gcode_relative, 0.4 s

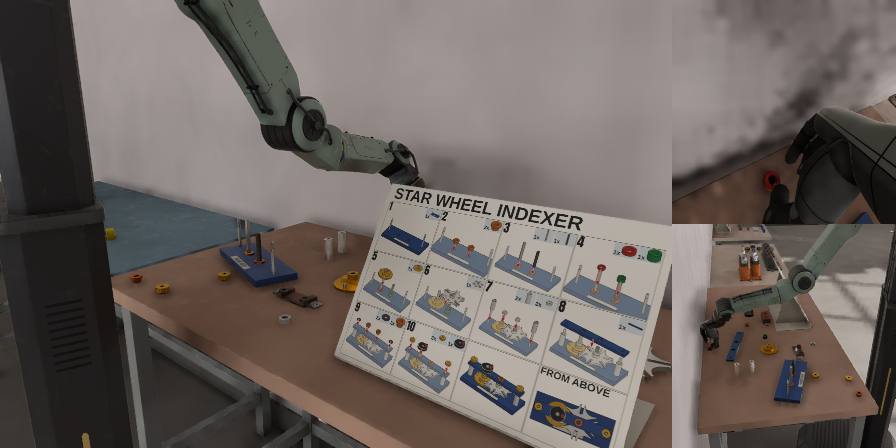R 709 134 20, 0 0 -100, 77 -64 0, 19, tips 23 30 129, 23 82 130, 8 53 89, -13 48 80. Base. Camera -124 -821 442, 47 84 -27, 87 -49 -1

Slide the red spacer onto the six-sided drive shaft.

G91 G1 X0.3 Y3.8 Z-16.5 A0.0 B0.0 C0.0 S18.3
